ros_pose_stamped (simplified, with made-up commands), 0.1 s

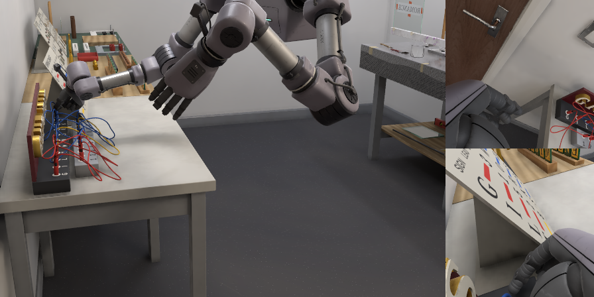R 444 -708 80, 55 -40 -73, -75 -62 -23, 5, tips 15 32 124, 22 61 125, 5 43 74, -11 40 66, -27 38 59. L 498 250 369, -33 -83 -46, -84 2 55, 96, tips 15 12 123, 26 -105 124, 5 -106 125, -16 -106 122, -40 -102 103. Base. Camera 1106 1292 648, -54 -77 -34, -82 58 0
right_pose: {position: {x: 0.4443, y: -0.7082, z: 0.0802}, orientation: {x: 0.825, y: -0.431, z: 0.362, w: 0.053}}
right_gripper: {position: 0.0047}
right_thumb: {thumb_x: 0.0150, thumb_y: 0.0322, thumb_z: 0.1242}
right_index: {index_x: 0.0217, index_y: 0.0606, index_z: 0.1252}
right_middle: {middle_x: 0.0050, middle_y: 0.0432, middle_z: 0.0737}
right_ring: {ring_x: -0.0113, ring_y: 0.0403, ring_z: 0.0659}
right_little: {little_x: -0.0271, little_y: 0.0376, little_z: 0.0593}
left_pose: {position: {x: 0.4975, y: 0.2501, z: 0.3686}, orientation: {x: 0.685, y: -0.510, z: 0.136, w: 0.502}}
left_gripper: {position: 0.0960}
left_thumb: {thumb_x: 0.0151, thumb_y: 0.0120, thumb_z: 0.1231}
left_index: {index_x: 0.0259, index_y: -0.1054, index_z: 0.1244}
left_middle: {middle_x: 0.0050, middle_y: -0.1062, middle_z: 0.1253}
left_ring: {ring_x: -0.0161, ring_y: -0.1063, ring_z: 0.1217}
left_little: {little_x: -0.0397, little_y: -0.1021, little_z: 0.1032}
base: {forward: 0.0000, left: 0.0000, turn_left: 0.000}

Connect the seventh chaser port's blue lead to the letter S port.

right_pose: {position: {x: 0.4453, y: -0.7082, z: 0.0806}, orientation: {x: 0.825, y: -0.431, z: 0.363, w: 0.052}}
right_gripper: {position: 0.0000}
right_thumb: {thumb_x: 0.0150, thumb_y: 0.0363, thumb_z: 0.1242}
right_index: {index_x: 0.0217, index_y: 0.0567, index_z: 0.1252}
right_middle: {middle_x: 0.0050, middle_y: 0.0432, middle_z: 0.0738}
right_ring: {ring_x: -0.0115, ring_y: 0.0403, ring_z: 0.0653}
left_pose: {position: {x: 0.4976, y: 0.2500, z: 0.3684}, orientation: {x: 0.685, y: -0.510, z: 0.136, w: 0.502}}
base: {forward: -0.0001, left: -0.0002, turn_left: 0.000}
